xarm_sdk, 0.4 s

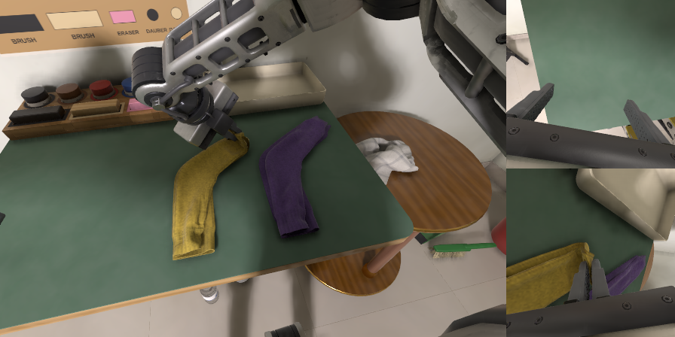R 508 -82 821, 32 -51 -80, 43 -68 60, 6. L 369 304 889, 23 -10 -97, -40 -91 0, 110. Base. Head -15 48. Camera 116 -20 1149, 65 -17 -74, -26 -97 0
right.set_servo_cartesian([508.4, -81.7, 820.9, 143.3, 0.0, 32.3])
right.set_gripper_position(46)
left.set_servo_cartesian([369.0, 304.1, 888.5, -179.9, -14.8, -23.9])
left.set_gripper_position(849)
base.move(0.0, 0.0, 0.0)
head.move(-14.9, 48.1)

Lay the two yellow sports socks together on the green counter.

right.set_servo_cartesian([501.6, -71.1, 820.5, 135.8, -0.1, 32.4])
right.set_gripper_position(50)
left.set_servo_cartesian([368.9, 304.0, 888.6, -179.9, -14.8, -23.9])
head.move(-15.0, 48.1)
